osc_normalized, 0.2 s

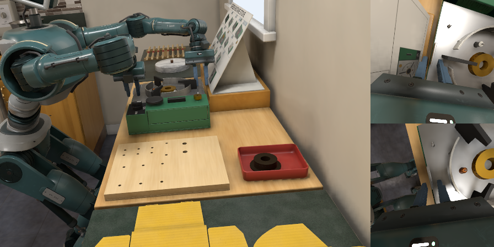R 318 -19 81, 2 34 -94, 100 -9 -1, 25. L 579 5 81, -3 -34 -94, -100 7 0, 25. Base. Camera 407 -1280 506, 7 91 -41, 99 -11 -8

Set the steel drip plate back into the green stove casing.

[0.005, -0.045, 0.103, -0.009, -0.006, 0.016, 0.54, -0.003, 0.042, 0.096, 0.001, 0.001, 0.014, 0.54, 0.000, 0.000, 0.000]
